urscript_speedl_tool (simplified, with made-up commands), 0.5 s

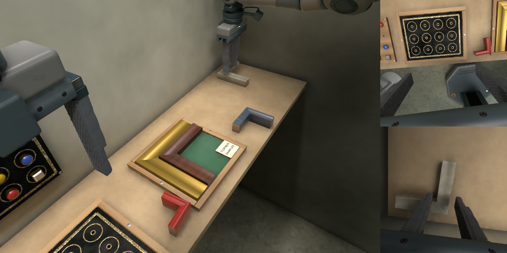R 126 491 874, 0 100 0, -59 0 -81, 46. L -165 253 154, 0 100 0, 54 0 84, 128. Base. Camera 553, -3 67 74, 100 5 0

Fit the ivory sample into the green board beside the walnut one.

right: speedl(in_tool([0.002, 0.001, 0.039, 0.00, 0.00, 0.00]), a=5)
right: rq_move(163)
left: speedl(in_tool([0.000, 0.000, 0.000, 0.00, 0.00, 0.00]), a=5)
left: rq_move(0)
set_base([0.000, 0.000, 0.000])
